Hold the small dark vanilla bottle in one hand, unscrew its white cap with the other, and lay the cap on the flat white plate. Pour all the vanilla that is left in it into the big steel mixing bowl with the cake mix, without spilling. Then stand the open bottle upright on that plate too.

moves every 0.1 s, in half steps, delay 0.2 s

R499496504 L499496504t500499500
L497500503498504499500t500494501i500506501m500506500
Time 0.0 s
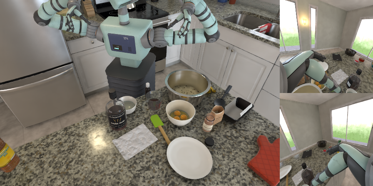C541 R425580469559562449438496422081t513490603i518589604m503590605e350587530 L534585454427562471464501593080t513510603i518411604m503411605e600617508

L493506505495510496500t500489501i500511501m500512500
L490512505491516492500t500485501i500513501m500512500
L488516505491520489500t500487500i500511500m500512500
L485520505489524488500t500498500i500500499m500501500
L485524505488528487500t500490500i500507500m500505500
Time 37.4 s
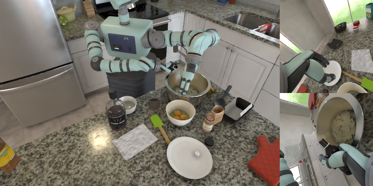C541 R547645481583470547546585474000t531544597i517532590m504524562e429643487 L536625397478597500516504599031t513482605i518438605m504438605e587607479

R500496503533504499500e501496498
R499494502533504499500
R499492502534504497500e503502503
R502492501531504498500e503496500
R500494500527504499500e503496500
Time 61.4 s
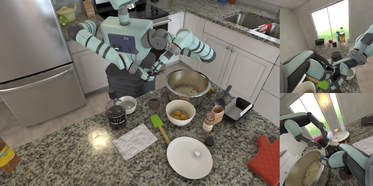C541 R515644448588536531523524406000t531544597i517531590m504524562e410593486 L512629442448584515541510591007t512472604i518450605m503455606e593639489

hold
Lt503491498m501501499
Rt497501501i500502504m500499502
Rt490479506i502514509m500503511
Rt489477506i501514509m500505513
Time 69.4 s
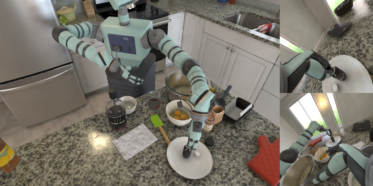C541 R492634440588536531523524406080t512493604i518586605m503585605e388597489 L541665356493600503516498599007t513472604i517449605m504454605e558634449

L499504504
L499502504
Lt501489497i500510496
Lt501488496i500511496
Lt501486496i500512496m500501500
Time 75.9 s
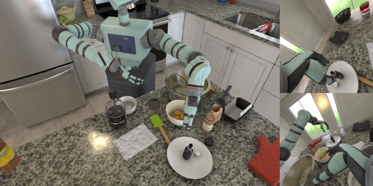C541 R492634440588536531523524406080t512493604i518586605m503585605e388597489 L536641367492600503516498599040t512487604i518434606m504434605e566625453

hold
hold
hold
hold
hold
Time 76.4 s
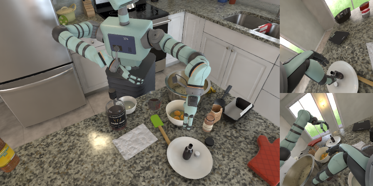C541 R492634440588536531523524406080t512493604i518586605m503585605e388597489 L536641367492600503516498599040t512487604i518434606m504434605e566625453

hold
hold
hold
hold
hold
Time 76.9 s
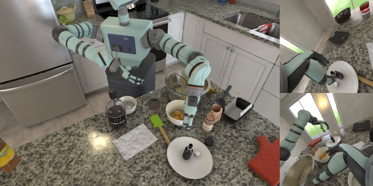C541 R492634440588536531523524406080t512493604i518586605m503585605e388597489 L536641367492600503516498599040t512487604i518434606m504434605e566625453

done
